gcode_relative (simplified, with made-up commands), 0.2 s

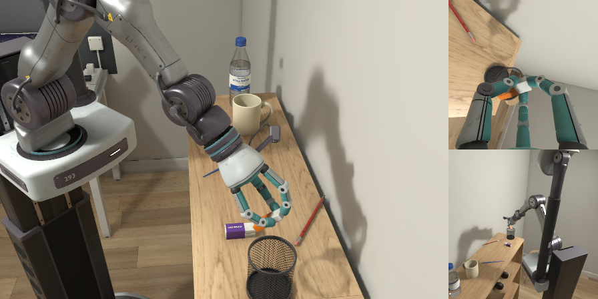R 566 101 1217, 68 13 -72, 58 -71 41, 17, tips 0 -15 122, 11 6 121, -16 9 123. Camera 798 -318 1679, -52 63 -58, 77 63 0

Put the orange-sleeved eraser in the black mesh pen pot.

G91 G1 X19.7 Y-13.5 Z7.2 A4.7 B-8.8 C-4.7 S17.5
M100 (middle) 0.1 -1.1 -0.2
